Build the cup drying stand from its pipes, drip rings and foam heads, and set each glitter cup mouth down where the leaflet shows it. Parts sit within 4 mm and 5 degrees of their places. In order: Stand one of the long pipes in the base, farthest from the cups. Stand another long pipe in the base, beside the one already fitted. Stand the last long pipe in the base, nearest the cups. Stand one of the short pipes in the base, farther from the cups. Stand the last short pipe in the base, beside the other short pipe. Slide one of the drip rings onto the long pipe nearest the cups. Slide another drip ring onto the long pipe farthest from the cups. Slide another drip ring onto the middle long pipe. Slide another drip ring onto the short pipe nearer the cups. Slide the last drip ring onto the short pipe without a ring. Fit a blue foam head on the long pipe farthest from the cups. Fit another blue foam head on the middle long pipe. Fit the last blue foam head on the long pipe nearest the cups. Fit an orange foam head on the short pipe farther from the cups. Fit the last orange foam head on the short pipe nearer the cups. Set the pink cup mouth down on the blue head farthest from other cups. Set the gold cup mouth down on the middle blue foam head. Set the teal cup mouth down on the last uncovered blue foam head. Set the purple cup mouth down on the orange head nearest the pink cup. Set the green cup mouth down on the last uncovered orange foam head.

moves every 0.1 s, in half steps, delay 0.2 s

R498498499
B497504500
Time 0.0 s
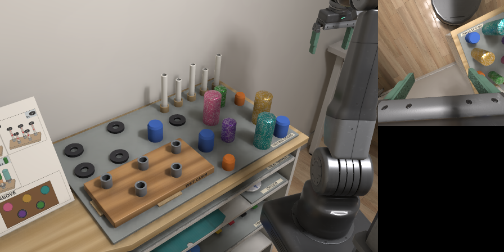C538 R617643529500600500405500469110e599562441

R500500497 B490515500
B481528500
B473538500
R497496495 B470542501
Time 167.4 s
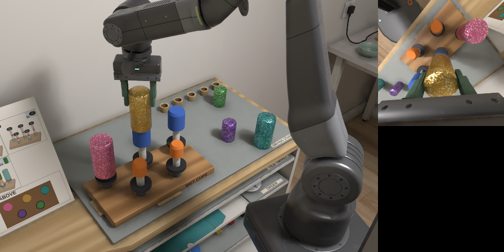C538 R474650456501600500400501503056e541544412

R503576500
R503576500
R503566500
R504548498
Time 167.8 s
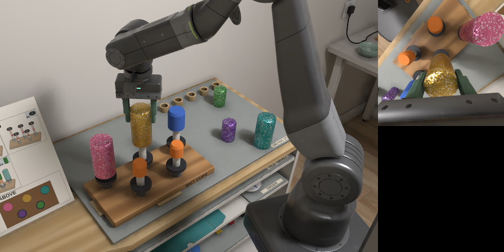C538 R474665456500600500400500503056e533548414

R503530500
R503514500
hold
hold
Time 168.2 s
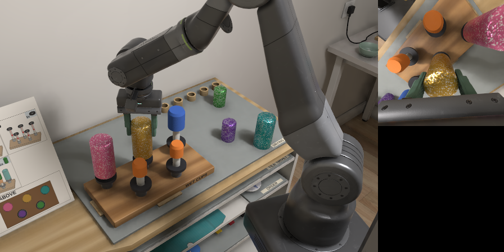C538 R474673456500600500400500503056e529551416

R501500498500500500516
hold
hold
hold
R503494500
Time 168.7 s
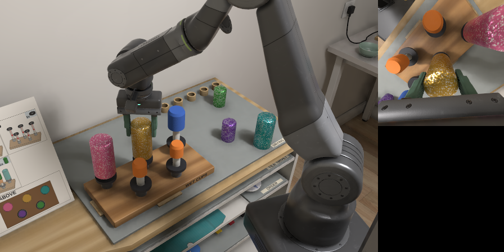C538 R474673456500600500400500503072e529551416

R503476500
R504454501
R512436502
R521430507
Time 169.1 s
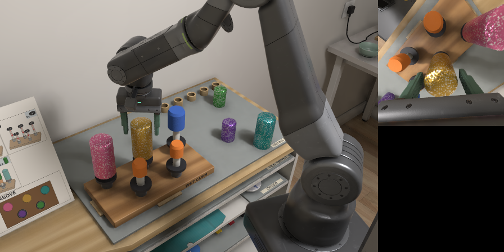C538 R474668456500600500400500503072e532549415

R543448514
R569472523
R593490533
R606498536
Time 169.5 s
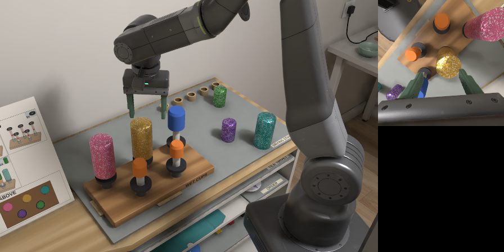C538 R483658459500600500400500503072e542544413

R609504538
R610506539
R610510539
R609514538
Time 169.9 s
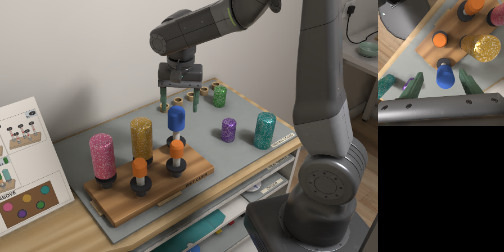C538 R505658467500600500400500503072e554540414

R607522537
R607528537
R604532537
R604534537
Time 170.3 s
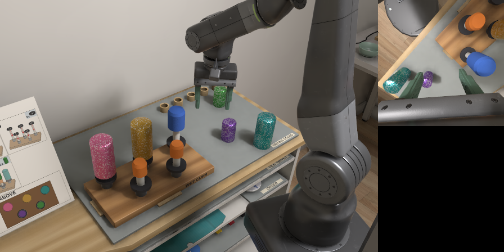C538 R528663475499600500400499503072e561539417

R604534537
R604534537
R600534536
R594532534
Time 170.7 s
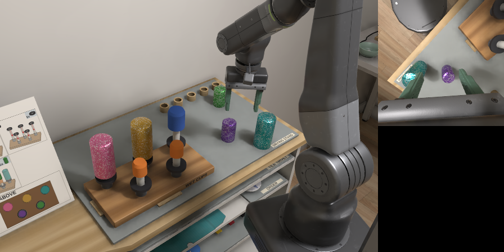C538 R550670483499600500400499503072e565541425

R578526528
R559518520
R531510510
R510504503
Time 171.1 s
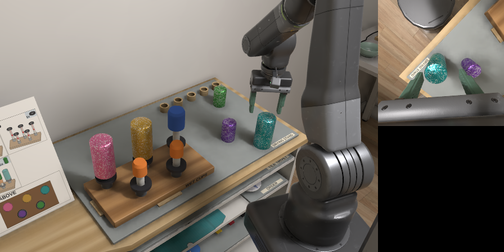C538 R567675489499600500400499503072e569543433

hold
hold
hold
hold
R497498497
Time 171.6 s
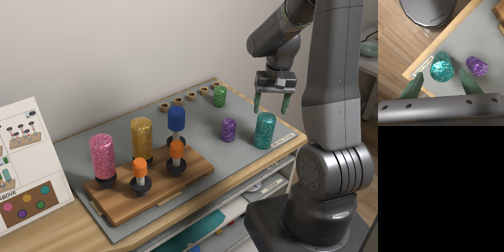C538 R568676490500600500400500503072e569543434

hold
hold
hold
R501518506
R500538510
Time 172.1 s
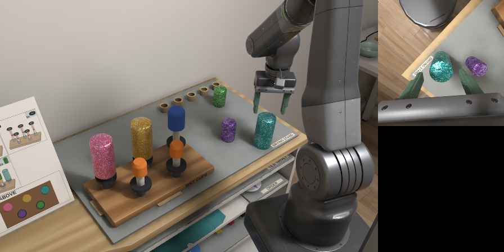C538 R568676489500600500400500503072e569543434

R501556508
R502562501
R501554498
R500538497
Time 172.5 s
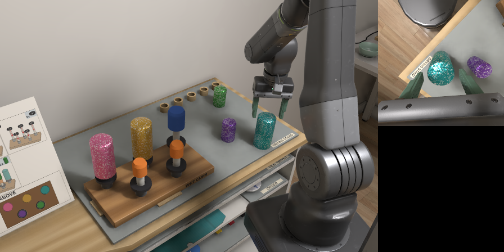C538 R568685491500600500400500503072e566548444

R498518499
hold
R501498498
R501498498500500500482
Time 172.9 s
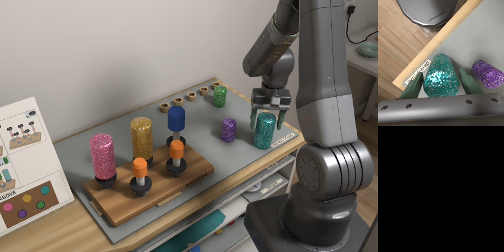C538 R568692491500600500400500503072e564551449

hold
hold
hold
R501496498
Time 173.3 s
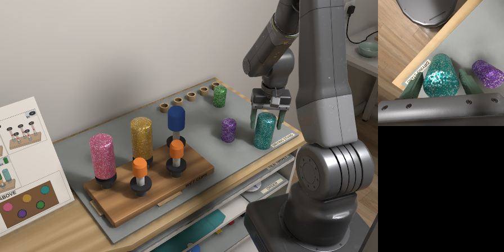C538 R568692491500600500400500503058e564551449

R501476498
R497452497
R485428493
R469414490
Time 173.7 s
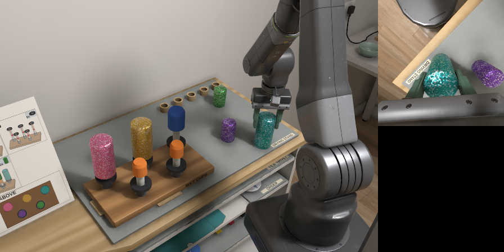C538 R568689491500600500400500503056e565548445

R443416484
R421426479
R410432477
R408436476
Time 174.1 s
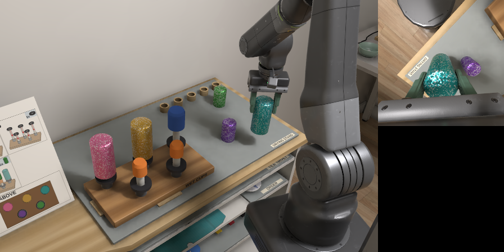C538 R559672489500600500400500503056e566541428

R407438477
R405438476
R405438476
R405440476
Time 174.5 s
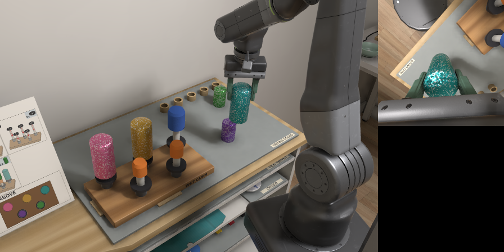C538 R539658484501600500400501503056e564539418

R405442476
R403448476
R401464475
R403482476
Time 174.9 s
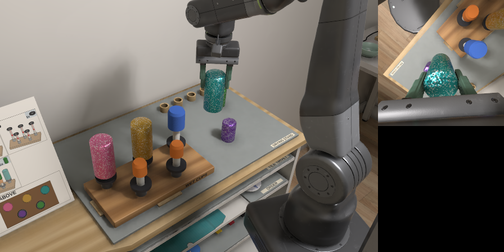C538 R519645479501600500400501503056e562538413

R422494482
R443500487
R472500493
hold
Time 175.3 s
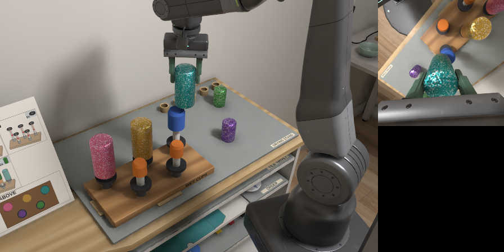C538 R500642475501600500400501503056e555540414

hold
hold
hold
R501498498
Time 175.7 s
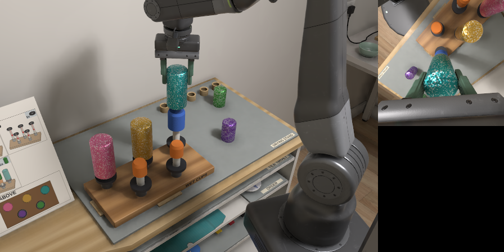C538 R498642474500600500400500503056e554540415

hold
R504498498
hold
R503498500
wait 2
R501512498
R501526498
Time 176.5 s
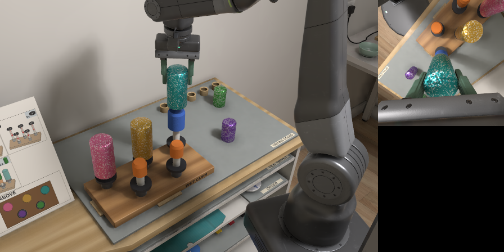C538 R498642474500600500400500503056e554540414

R501530498
R501526498
R501532498
R503544500
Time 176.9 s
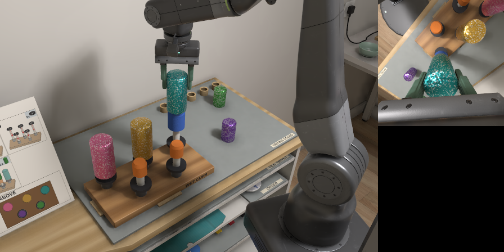C538 R497647474500600500400500503056e552541416

R503564500
R503574500
R501576498
R501566498
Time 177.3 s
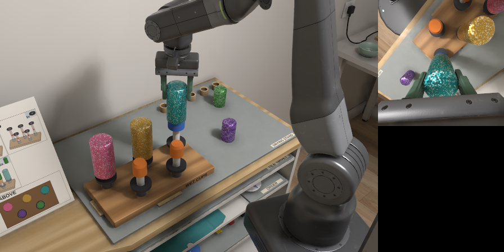C538 R497659474500600500400500503056e546544420

R503550500
R503530500
R504514498
hold
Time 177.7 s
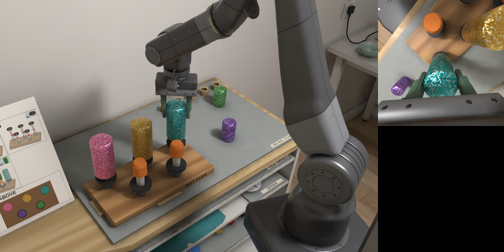C538 R497672474500600500400500503056e540548425

hold
hold
R501500498500500500516
hold
hold
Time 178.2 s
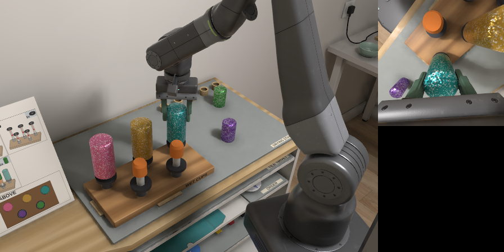C538 R498673474500600500400500503056e539548425

hold
R503496500
R503478500
R503456500
